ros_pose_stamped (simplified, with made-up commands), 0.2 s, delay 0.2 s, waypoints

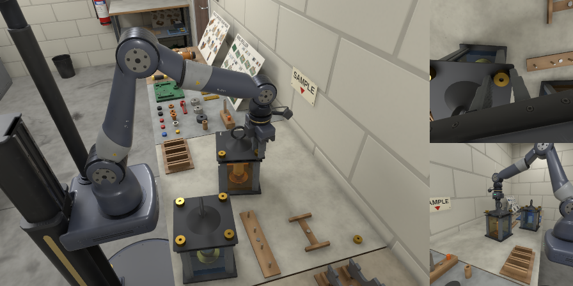R 534 -41 1052, 0 0 -100, 12 -99 0, 31. Base. Camera 257 -685 1652, 16 76 -63, 97 -24 -5
pose: {position: {x: 0.5340, y: -0.0406, z: 1.0516}, orientation: {x: -0.998, y: -0.060, z: -0.001, w: 0.000}}
gripper: {position: 0.0305}
base: {forward: 0.0000, left: 0.0000, turn_left: 0.000}

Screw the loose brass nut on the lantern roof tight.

pose: {position: {x: 0.5338, y: -0.0403, z: 1.0513}, orientation: {x: -0.874, y: -0.486, z: 0.000, w: 0.001}}
base: {forward: 0.0003, left: -0.0005, turn_left: 0.000}
